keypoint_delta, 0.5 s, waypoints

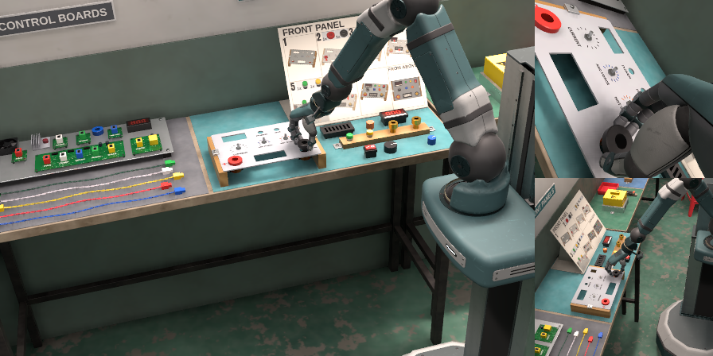R 33 1044 1706, 0 100 1, -64 -1 77, 31, tips 15 24 124, 21 69 125, 4 70 126. Base. Camera 1117, -4 56 83, 100 6 0

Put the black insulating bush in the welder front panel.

R499503499491499513509499491t500513497i499491498m500495498 B500500500
